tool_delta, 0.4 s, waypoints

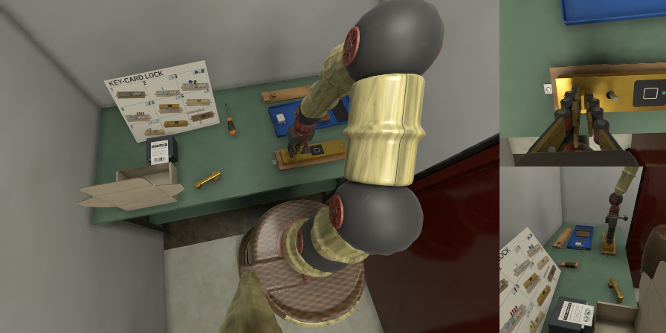R 193 857 435, 0 100 0, 98 0 20, 7. Base. Camera 943, 0 92 39, 100 0 0

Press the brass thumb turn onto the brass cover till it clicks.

R499499518500500500499 B500500500
